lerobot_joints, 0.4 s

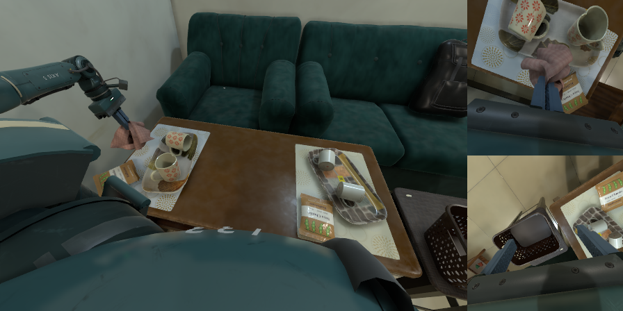R joints 111 73 -97 99 -81 102 -153, 424 -401 844, 0 0 -100, 0 100 0, 110. L joints 94 92 -106 65 -69 80 -92, 328 647 683, 11 -24 -97, -88 -48 2, 3. Torso joints 172. Base. Head 32 49. Camera 96 41 1098, 56 35 -75, 52 -85 0
{"right_j1.pos": 111.0, "right_j2.pos": 72.5, "right_j3.pos": -96.5, "right_j4.pos": 99.4, "right_j5.pos": -81.5, "right_j6.pos": 102.3, "right_j7.pos": -152.5, "right_grip.pos": 100, "left_j1.pos": 93.7, "left_j2.pos": 92.5, "left_j3.pos": -106.4, "left_j4.pos": 64.7, "left_j5.pos": -69.2, "left_j6.pos": 79.8, "left_j7.pos": -92.5, "left_grip.pos": 3, "t1.pos": 172.5, "forward.pos": 0.0, "left.pos": 0.0, "turn_left.pos": 0.0, "pan.pos": 31.5, "tilt.pos": 48.6}

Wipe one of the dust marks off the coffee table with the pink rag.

{"right_j1.pos": 111.0, "right_j2.pos": 72.5, "right_j3.pos": -96.5, "right_j4.pos": 99.4, "right_j5.pos": -81.5, "right_j6.pos": 102.3, "right_j7.pos": -152.6, "right_grip.pos": 100, "left_j1.pos": 89.6, "left_j2.pos": 90.6, "left_j3.pos": -109.6, "left_j4.pos": 63.4, "left_j5.pos": -64.9, "left_j6.pos": 73.9, "left_j7.pos": -94.5, "left_grip.pos": 0, "t1.pos": 172.5, "forward.pos": -0.2, "left.pos": -0.1, "turn_left.pos": 0.0, "pan.pos": 31.5, "tilt.pos": 48.6}
